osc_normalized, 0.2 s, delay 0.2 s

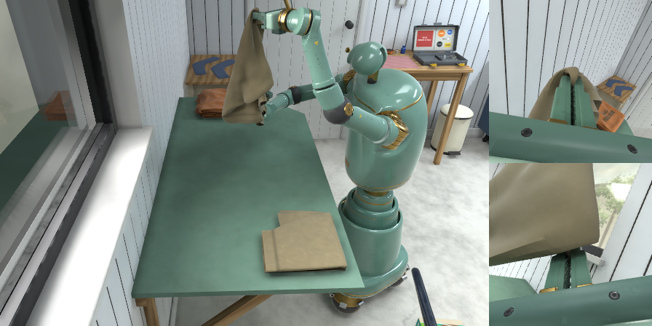R 629 21 315, 48 75 45, 50 -65 57, 4. L 589 163 713, 64 -77 -8, -77 -64 -1, 3. Base. Camera 680 1527 1039, -3 -83 -55, -100 3 0

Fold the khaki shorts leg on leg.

[-0.026, -0.071, 0.020, -0.131, -0.057, -0.049, 0.89, 0.011, 0.069, -0.059, 0.014, -0.002, 0.001, 0.91, 0.000, 0.000, 0.000]
